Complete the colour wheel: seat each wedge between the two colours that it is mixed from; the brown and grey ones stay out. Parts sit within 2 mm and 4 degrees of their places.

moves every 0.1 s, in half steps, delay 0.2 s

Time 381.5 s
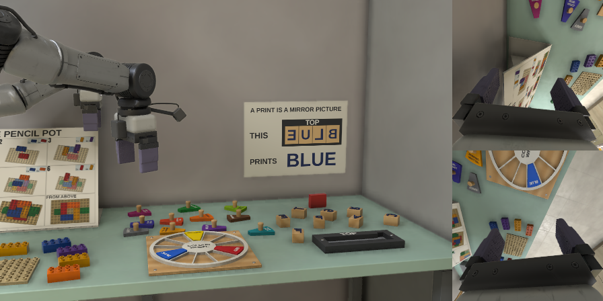C508 R453547507501600506560505420094e406484439 L404536603500600500516500401094e342516557

hold
L506488502502500492500e496502505
L516468503504500482500e494502506
L530454504505500472500e504498499
L543446504505500466500e511498499
L537458502504500474500e506500506
L518480502502500488500e502500507
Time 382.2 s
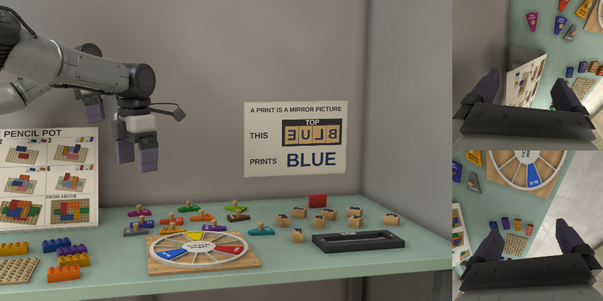C508 R453547507501600506560505420094e406484439 L408531603512599503516501401094e342516557

hold
hold
hold
hold
Le495502509
Le487506521
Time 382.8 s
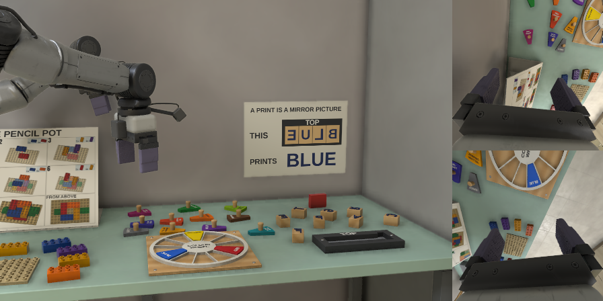C508 R453547507501600506560505420094e406484439 L413525604524597504516500401094e343516558

hold
hold
L501500498
hold
hold
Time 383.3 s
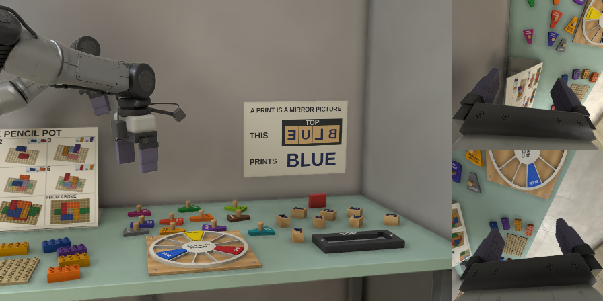C508 R453547507501600506560505420094e406484439 L413525604524597504516500401094e341517561

hold
B502500496
B506500488
B511500479
B515500471
B519501463
B523502455
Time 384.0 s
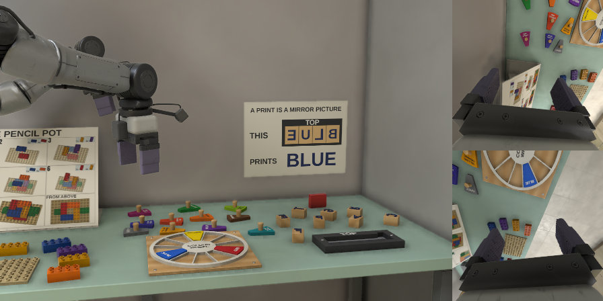C508 R455547503501600506557505418094e406484436 L418525601524597503513500401094e345517560

B528503447
B532504441
B535506436
B538509431
B541511427
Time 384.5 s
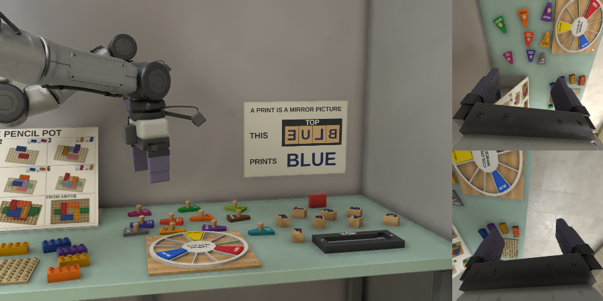C508 R464547484502600506544505410094e405484424 L442525586524597499497500400094e367517556

B543514423
B543518420
B543520419
B542523419
B541526418
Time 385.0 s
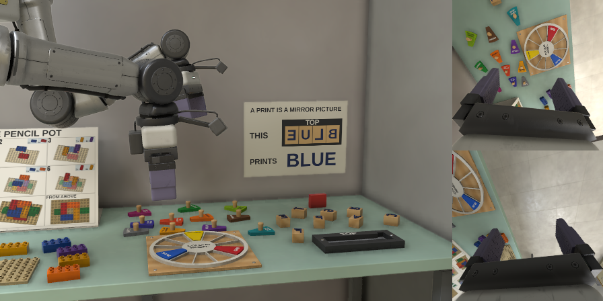C508 R474547448504600505514505401094e400484410 L484525551523597492467500406094e401517548

B539528419
B536530421
B532530425
B528529429
B524528434
